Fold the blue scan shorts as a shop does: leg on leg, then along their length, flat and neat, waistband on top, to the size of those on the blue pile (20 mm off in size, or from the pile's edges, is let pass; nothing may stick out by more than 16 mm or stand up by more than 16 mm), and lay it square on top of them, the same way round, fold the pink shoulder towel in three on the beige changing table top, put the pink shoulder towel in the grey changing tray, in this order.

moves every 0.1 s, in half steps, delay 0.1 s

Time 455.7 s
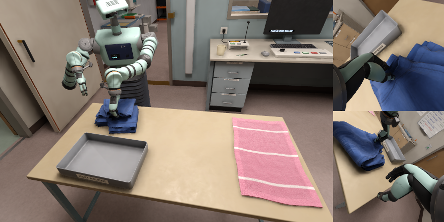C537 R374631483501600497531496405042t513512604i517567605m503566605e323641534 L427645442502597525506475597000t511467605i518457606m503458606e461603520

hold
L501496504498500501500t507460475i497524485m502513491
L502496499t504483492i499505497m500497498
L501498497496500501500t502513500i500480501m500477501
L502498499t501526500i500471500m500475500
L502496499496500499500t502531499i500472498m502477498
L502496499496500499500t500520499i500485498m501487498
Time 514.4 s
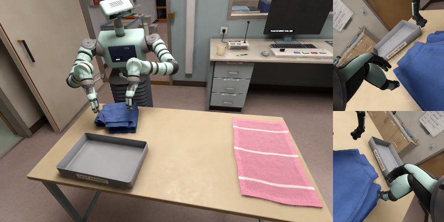C537 R404630440504600499527498404039t513513605i518565605m504565605e349623507 L449631444496600498507502600041t513487605i517434605m503434605e503612517

R475478526506508504500 L507474525506496498500
R479482526506508504500 L507478521506498498500
R484486522503506503500 L507482519504498499500
R489490517503504501500 L503486516504498499500
R493492511503504501500 L501490510
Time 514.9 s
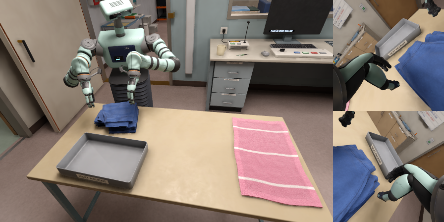C537 R398626446501600502520502402040t513513605i518565605m504565605e345622507 L451626449498600502505498600041t513487605i517434605m503434605e506608517

R496494508 L500494506
R498496505 L499496504
hold
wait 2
R503500501500502500500 L499500504
R504504501499504498500 L496504508498502501500
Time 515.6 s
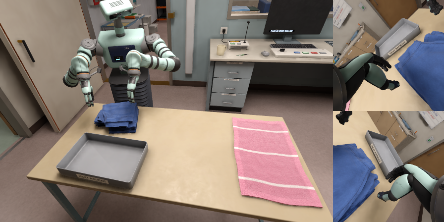C537 R397626447501600503519503402040t513513605i518565605m504565605e344622507 L451625450498600503505497600041t513487605i517434605m503434605e506607517

R508508499497508499500 L493510511496502501500
R512516498495512498500 L490518514495504504500
R516526497493518498500 L489526517495506504500
R518532496493522498500 L487534517493508505500
R516534497493522498500 L488538515493508505500
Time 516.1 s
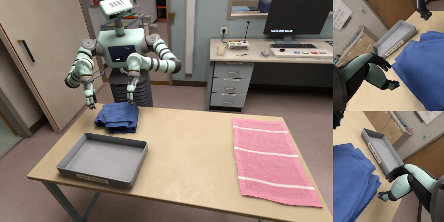C537 R400630445503600500509500400040t513513605i518565605m504565605e347625508 L449630452496600500508500600041t513487605i517434605m503434605e508612518

R513536500493520498500 L491538510494506502500
R509532501496516499500 L492532507496504501500
R507524502497512499500 L493524505498504501500
R503516503498508501500 L497516503
R501510502500506500500 L499508503500502500500
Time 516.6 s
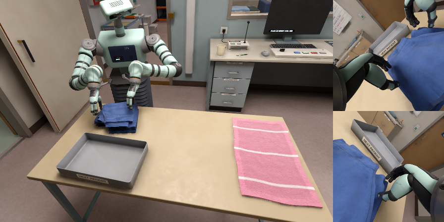C537 R404640444504600495491495400040t513513605i518565605m504565605e350630510 L446640454494600496513505599041t513487605i517434605m503434605e509620522

L499502503
hold
hold
R499498503 L499498503
R499500503 L499500503
R499504503498500501500 L499504503
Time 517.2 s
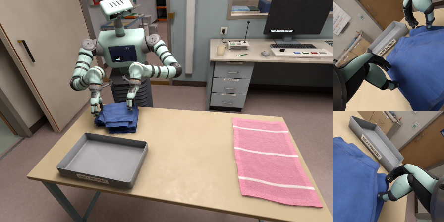C537 R404642444503600495489495401040t513513605i518565605m504565605e351631511 L446642454494600496514505599041t513487605i517434605m503434605e509621522

R499508503 L499508503
R499512503 L499512503498500501500
R499516503 L499516503
R499516503 L499516503
R499516503 L499516503
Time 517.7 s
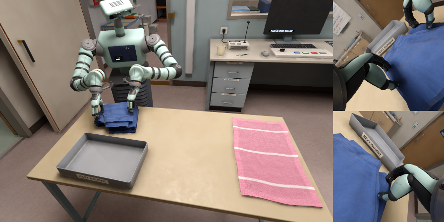C537 R404645444503600494489495401040t513513605i518565605m504565605e350632512 L446645454494600495514506599041t513487605i517434605m503434605e509623523

R499514503 L499512503
R499510503 L498508501
R499506503 L500506500
R499504503i500501501 L501504502
hold
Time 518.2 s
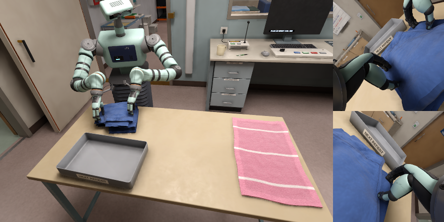C537 R403649444503600494489494401040t513513605i518565605m504566605e349634513 L446649454494600495514506599040t512487605i517434605m503434605e509625524

Rm499501500
Li501500500
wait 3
Ri500500499m501500500
Lt501500499
Li499500500
Rm500499500
hold
Rt499499500
Rt499497500i500502501m500501500 Lt501502501i500498500m500498500
R501494502t499496500m500502500 L500494500
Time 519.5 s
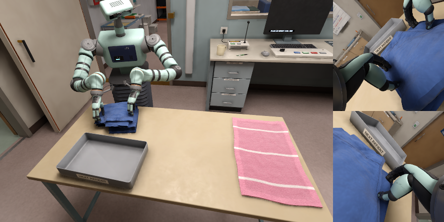C537 R403649444503600494489495401040t513513604i518566605m503566605e349634513 L446649454494600495514506599041t513487604i518434605m503434605e509625524

R501490502i500501500 L500488500t501502501m500499500
R499482503499500503500m500502500 L501480502
R499472503m500501500 L501472502t500501500i500498500
R501464502500498500500t500499500 L499466503i500499500
R501464504500496500500t501501500 L499466504t499500500
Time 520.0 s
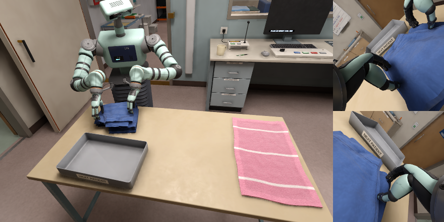C537 R403645444502600494489494401045t512510604i518567605m503568605e350633512 L446645454494600495514506599045t513490605i518432605m503432605e509623523

R499466515500488500500 L500468511i500501500
R498470526500478500500 L500470517
R497478533500472500500t500501500 L501476521
R498486537500472500500 L500484523
R500494536500474500500 L500494523
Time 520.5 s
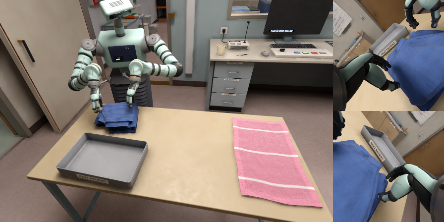C537 R403638450503600494507494400045t513511604i518567605m503568605e347632512 L446638458494600495514506599045t513490605i518432605m503432605e511619522

R500498532502476499500 L501500521
R500502525502482499500 L501504516
R500504519500486500500 L500504513
R501504515500490500500 L499502509
R501500510502494499500 L500500506
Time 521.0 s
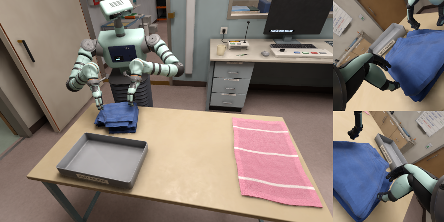C537 R403639456504600495525494403044t513511605i518567605m503568605e341634515 L446639462494600495514506599045t513490605i518432605m503432605e513620524

L499500504
R499498503
hold
hold
R499498504
R499500504 L498498505
